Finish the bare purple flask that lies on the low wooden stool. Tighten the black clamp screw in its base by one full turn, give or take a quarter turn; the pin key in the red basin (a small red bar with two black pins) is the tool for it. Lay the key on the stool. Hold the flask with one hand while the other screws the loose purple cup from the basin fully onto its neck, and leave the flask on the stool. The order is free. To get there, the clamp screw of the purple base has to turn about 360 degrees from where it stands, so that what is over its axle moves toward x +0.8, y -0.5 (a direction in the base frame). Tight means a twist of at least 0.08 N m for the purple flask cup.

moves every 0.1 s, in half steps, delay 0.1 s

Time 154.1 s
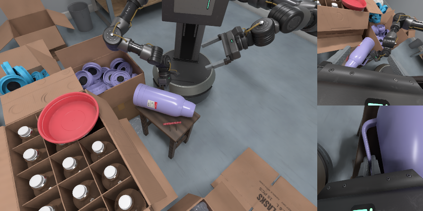C555 R509710414515586451470457415009e436631449 L543615394416554505496484599110e658590416

hold
R500502500503500498513
hold
hold
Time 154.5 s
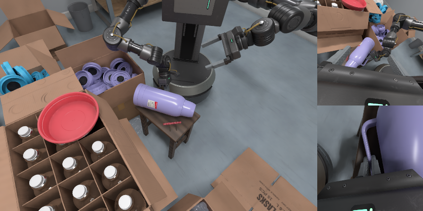C555 R509710414515586452470457415017e435631449 L543615394416554505496484599110e658590416

hold
R498496504
R494472518
R491444531
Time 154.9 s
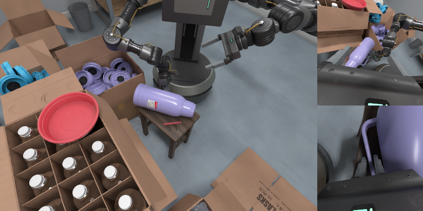C555 R509710414516586452470458414022e435631449 L543615394416554505496484599110e658590416

R489426540
R488428541500500500540e506442472
R490432537500500500540
R491438531501500502540e527424460
